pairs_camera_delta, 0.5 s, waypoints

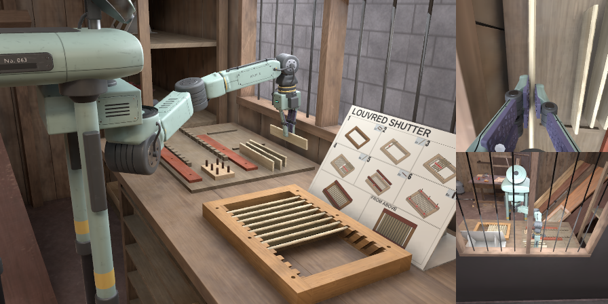R 218 -74 1604, 7 93 35, -88 22 -41, 6. Base. Camera 541, 1 -95 -32

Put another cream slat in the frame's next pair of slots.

position x=+1 y=-23 z=-8 rotation rx=+0.1 ry=+0.0 rz=+0.1 grip=-6 | base forward=+0 left=+0 turn_left=+0.0
